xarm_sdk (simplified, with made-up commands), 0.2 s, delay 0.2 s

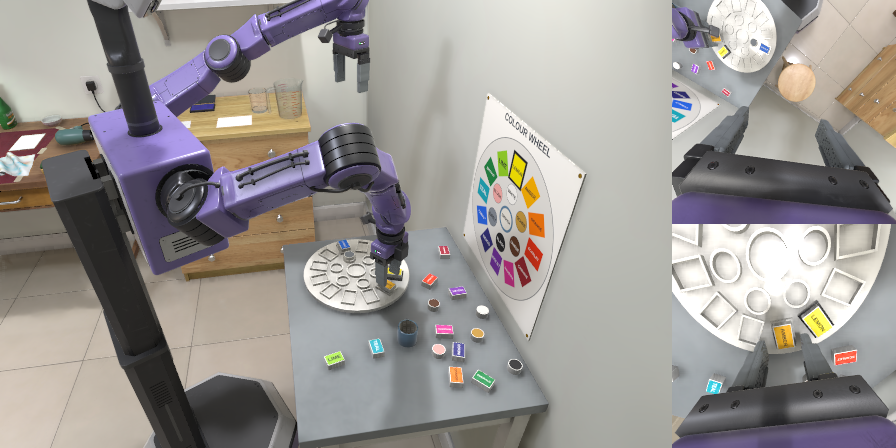R 484 -289 67, 0 0 -100, 97 26 0, 46. L 587 22 468, 0 0 -100, 0 100 0, 94. Base. Camera -88 -954 864, 43 69 -59, 84 -55 -3
right.set_servo_cartesian([483.6, -289.3, 67.1, 180.0, -0.1, 105.1])
right.set_gripper_position(418)
left.set_servo_cartesian([587.0, 21.8, 467.6, 180.0, 0.0, 180.0])
left.set_gripper_position(850)
base.move(0.0, 0.0, 0.0)

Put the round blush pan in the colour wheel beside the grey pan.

right.set_servo_cartesian([472.8, -377.5, 84.6, 180.0, 0.0, 115.0])
left.set_servo_cartesian([586.9, 22.0, 467.7, 180.0, 0.0, 180.0])
